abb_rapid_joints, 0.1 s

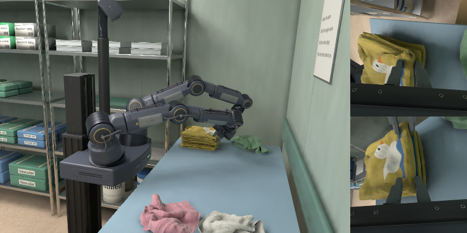R joints -35 92 -13 18 47 84 -49, 491 307 924, -44 63 -64, 82 -1 -57, 24. L joints 7 62 -38 42 -1 104 62, 493 437 928, -57 0 -82, 82 0 -57, 24. Torso joints 512. Base. Camera 664 -1243 1409, -25 94 -24, 96 27 3
T_ROB_R: MoveAbsJ [-35.4,92.4,-13.3,18.1,47.4,84.1,-48.7], vmax, fine, tool0;
T_ROB_R: g_MoveTo 24.2;
T_ROB_L: MoveAbsJ [7.3,61.6,-38.3,42.2,-0.9,104.2,61.6], vmax, fine, tool0;
T_ROB_L: g_MoveTo 24.4;
Set_torso [512.5];
Set_base [0.0,0.0,0.0];

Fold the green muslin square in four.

T_ROB_R: MoveAbsJ [-35.4,93.4,-14.4,12.6,46.0,86.0,-47.2], vmax, fine, tool0;
T_ROB_R: g_MoveTo 28.2;
T_ROB_L: MoveAbsJ [6.9,60.3,-38.0,41.5,-0.4,103.5,61.9], vmax, fine, tool0;
T_ROB_L: g_MoveTo 28.4;
